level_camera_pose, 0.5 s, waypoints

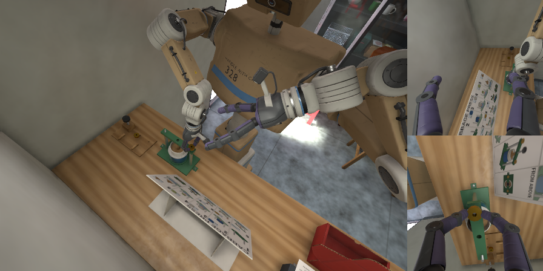R 11 718 459, 0 100 0, -72 0 -69, 22, tips 0 -20 145, 0 18 145. L 64 343 281, -81 58 6, 26 26 93, 126, tips 0 75 146, 0 -74 147. Base. Camera 902, 7 81 59, 100 -9 0
R503679365500600500428500431022t500500500i500500500 L516586320419558506526526593126t500500500i500500500 B500500500

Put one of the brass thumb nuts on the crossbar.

R503681365500600501428500431007t500520492i500471486
